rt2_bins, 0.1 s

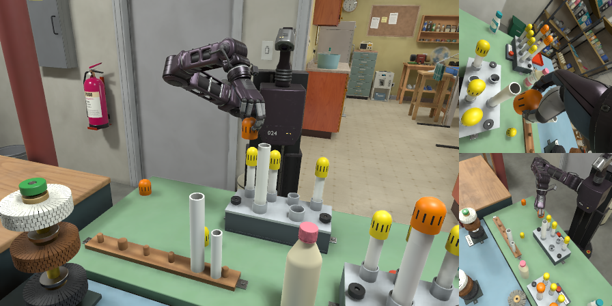R 493 -121 1222, 5 -6 -100, 79 61 0, 38, tips 13 13 104, 20 64 105, 6 64 105, -9 35 48, -18 35 43. Base. Camera 1281 -122 1451, -93 -6 -37, -8 100 3

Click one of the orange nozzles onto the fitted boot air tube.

0 130 136 125 128 128 128 182 128 128 128 128 128 128 128 128 128 128 129 127 128 128 128 128 128 128
